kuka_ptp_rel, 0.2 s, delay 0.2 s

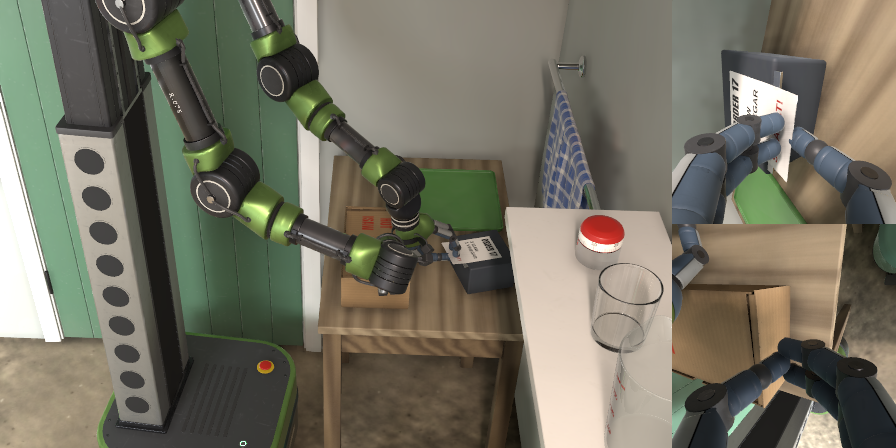R joints 13 13 66 60 -105 68, 500 -163 120, -5 42 -90, 18 -89 -43, 0, tips 0 -4 144, 12 4 146, -12 6 146. L joints -32 25 46 -7 -67 58, 621 -4 84, 68 29 -67, -62 -26 -74, 3, tips 0 11 146, 12 -8 147, -12 -9 146. Torso joints 771. Base. Camera 608 -1560 1357, -12 78 -61, 99 15 0

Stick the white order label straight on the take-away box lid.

R: PTP_REL {A1 0.00, A2 0.04, A3 -0.07, A4 0.00, A5 0.01, A6 -0.01}
L: PTP_REL {A1 0.01, A2 0.05, A3 -0.09, A4 0.00, A5 0.03, A6 -0.01}
L: GRIP(0.4)
L: SET_index({index_x 0.0, index_y 1.3, index_z -1.2})
L: SET_middle({middle_x 0.0, middle_y 1.4, middle_z -0.6})
